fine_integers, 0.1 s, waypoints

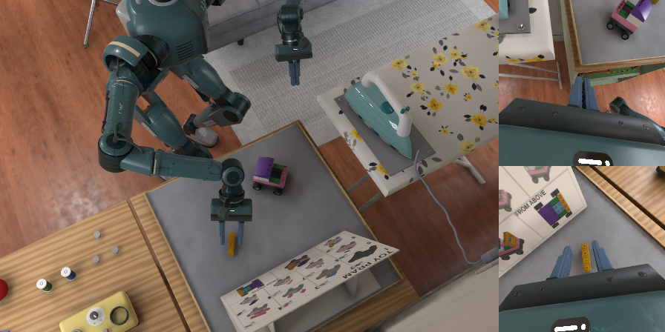R 548 -477 99, 32 -56 -76, -86 -50 1, 38. L 454 72 129, 42 -50 -75, -78 -63 -1, 3. Base. Camera 779 -800 1391, -21 38 -90, 86 51 1
54828,-47739,9941,23079,-13169,8357,3795,45401,7203,12886,24344,-11626,9171,300,0,0,0

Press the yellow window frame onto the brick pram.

54828,-47933,8734,22584,-13745,8357,3795,45420,7174,12870,24341,-11628,9165,650,-69,22,-2
